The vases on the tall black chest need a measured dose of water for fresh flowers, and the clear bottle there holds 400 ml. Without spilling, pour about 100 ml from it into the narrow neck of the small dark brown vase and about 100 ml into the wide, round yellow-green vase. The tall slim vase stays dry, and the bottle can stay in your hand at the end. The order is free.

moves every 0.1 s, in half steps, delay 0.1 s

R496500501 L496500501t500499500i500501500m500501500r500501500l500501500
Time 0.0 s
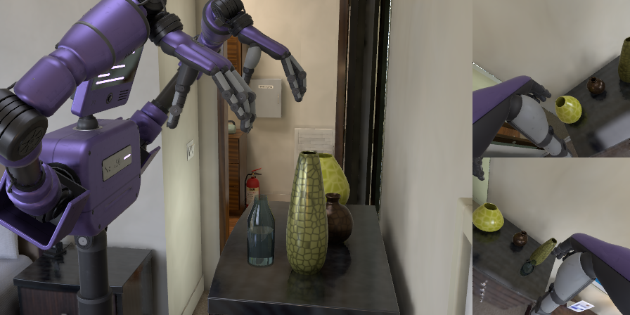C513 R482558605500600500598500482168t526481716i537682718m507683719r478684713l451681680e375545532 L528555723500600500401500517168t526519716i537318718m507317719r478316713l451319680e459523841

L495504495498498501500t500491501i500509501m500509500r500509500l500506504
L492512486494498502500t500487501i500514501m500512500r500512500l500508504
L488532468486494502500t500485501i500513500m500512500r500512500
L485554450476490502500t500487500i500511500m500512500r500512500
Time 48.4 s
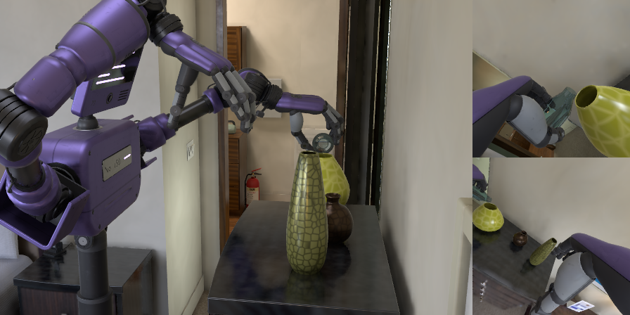C513 R482558605500600500598500483168t526481716i537682718m507683719r478684713l451681680e375546532 L579603746541589520409540509068t528466718i537372719m507371719r478375713l452375691e486566855

L495492505494500500500
L496488509488500501500
L496482518478500504500
L496478524469500506500
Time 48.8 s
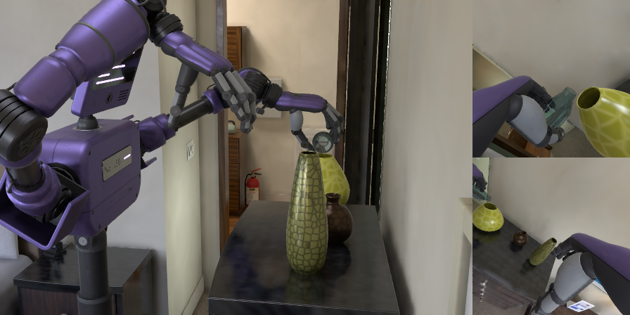C513 R482558605500600500598500483168t526481716i537682718m507683719r478684713l451681680e375546532 L579602747540591511408540505068t528466718i537372719m507371719r478375713l452375691e485568860

L493480529465500507500
L491484527465500507500e490542548
L490486523464500505500e487540547
L489488521464500505500
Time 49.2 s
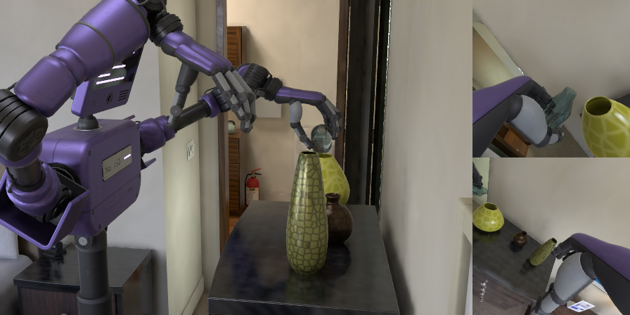C513 R482558606500600500598500483168t526481716i537682718m507683719r478684713l451681680e375546532 L578599751535592486406535495068t528466718i537372719m507371719r478375713l452375691e480576874

L487490522467500507500
L487492522467500507500
L485494522467500507500
L485496522467500507500
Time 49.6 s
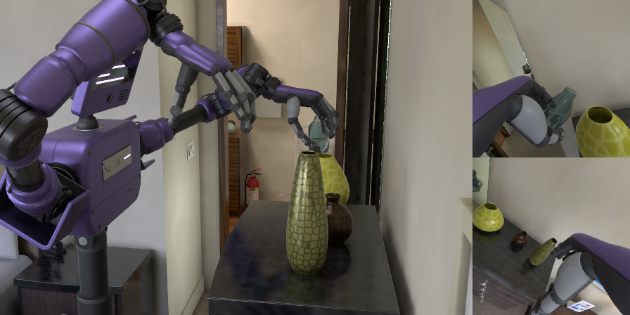C513 R482558605500600500598500483168t526481716i537682718m507683719r478684713l451681680e375546532 L576597754531587462405528487068t528466718i537372719m507371719r478375713l452375691e474586887

L485494521465500507500
L487494520465500507500e481542532
L487496520467500507500e480534528
L487496520467500507500
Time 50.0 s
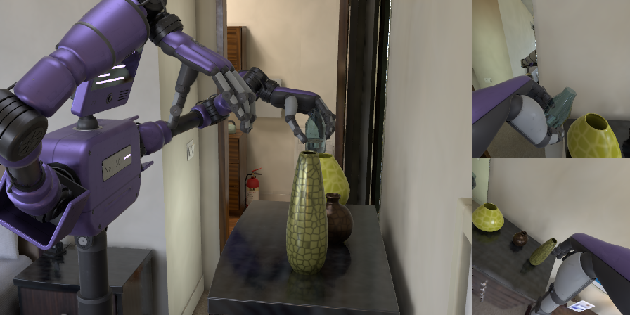C513 R482558605500600500598500483168t526481716i537682718m507683719r478684713l451681680e375546532 L573596757527575440404519481068t528466718i537372719m507371719r478375713l452375691e466595898

L484496519467500507500
L487496520467500507500
L489496520465500507500
L489496520467500509500
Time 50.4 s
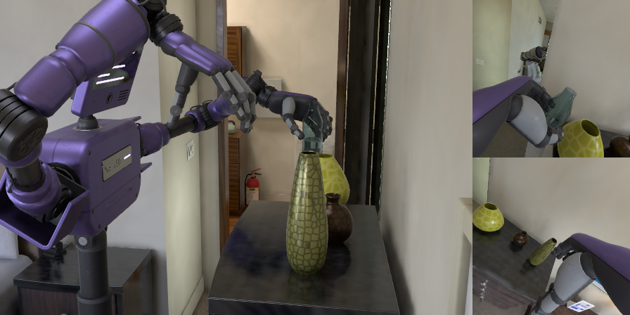C513 R482558605500600500598500483168t526481716i537682718m507683719r478684713l451681680e375546532 L571595760524560424403510478068t528466718i537372719m507371719r478375713l452375691e459601905

L488496518473498507500
L489496513479498506500
L491496506486500504500
L495496503492500502500
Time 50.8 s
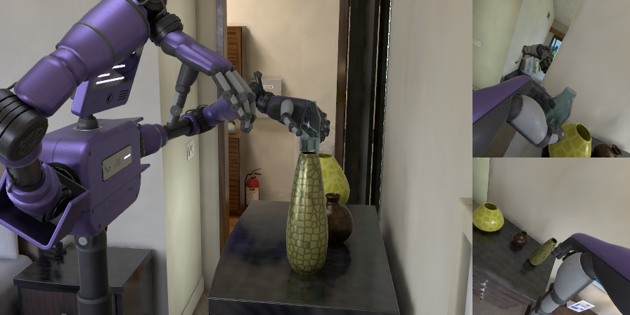C513 R482558606500600500598500483168t526481716i537682718m507683719r478684713l451681680e375546532 L569594762522544413403501476068t528466718i537372719m507371719r478375713l452375691e450608912

L496496501
hold
hold
hold
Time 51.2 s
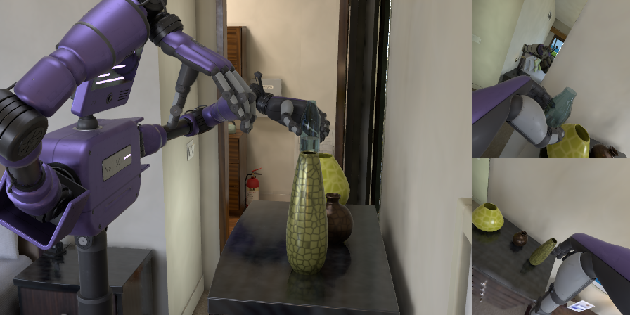C513 R482558605500600500598500483168t526481716i537682718m507683719r478684713l451681680e375546532 L569594762522543412403500476068t528466718i537372719m507371719r478375713l452375691e450608912

hold
hold
hold
hold
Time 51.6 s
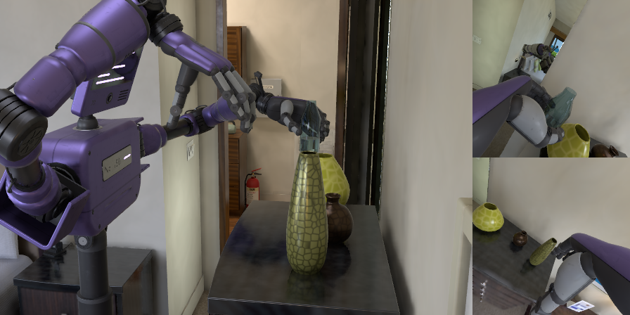C513 R482558605500600500598500483168t526481716i537682718m507683719r478684713l451681680e375546532 L569594762522543412403500476068t528466718i537372719m507371719r478375713l452375691e450608912

hold
hold
hold
hold
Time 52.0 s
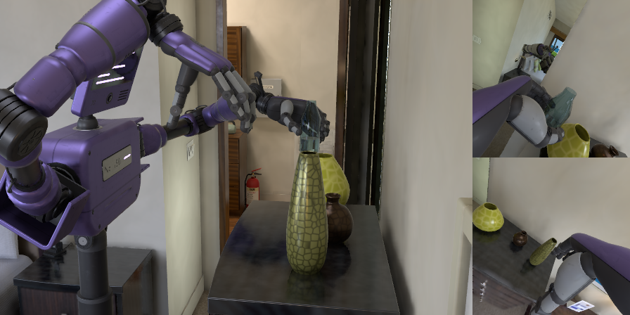C513 R482558605500600500598500483168t526481716i537682718m507683719r478684713l451681680e375546532 L569594762522543412403500476068t528466718i537372719m507371719r478375713l452375691e450608912

hold
hold
hold
hold
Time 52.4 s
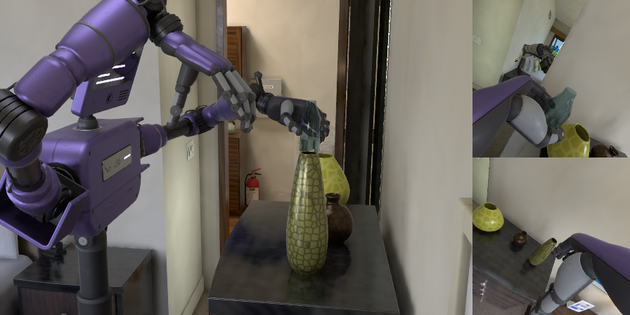C513 R482558605500600500598500483168t526481716i537682718m507683719r478684713l451681680e375546532 L569594762522543412403500476068t528466718i537372719m507371719r478375713l452375691e450608912

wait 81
Lt503461491
hold
hold
hold
hold
hold
hold
hold
hold
hold
hold
hold
hold
hold
hold
hold
hold
hold
hold
hold
hold
hold
hold
hold
hold
hold
hold
hold
hold
hold
hold
hold
hold
hold
Lt501461491
done
